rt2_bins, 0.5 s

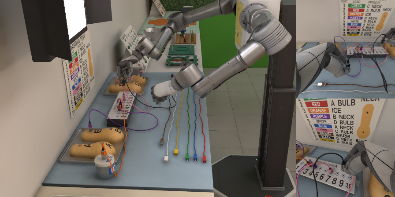R 728 142 129, 1 57 -82, 100 -2 0, 2, tips 16 38 134, 17 63 136, 7 49 67, -11 46 60. L 510 442 154, 14 -56 -82, -97 -24 0, 2, tips 16 -37 134, 17 -63 136, 7 -49 68, -11 -46 60. Base. Camera 372 1857 801, 12 -90 -41, -99 -11 -5

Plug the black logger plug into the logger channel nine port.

0 126 128 106 132 120 128 255 128 128 128 128 127 128 128 128 128 128 128 128 128 128 128 128 128 128 254 128 128 128 128 128 128 128 128 128 128 128 128 128 128 128
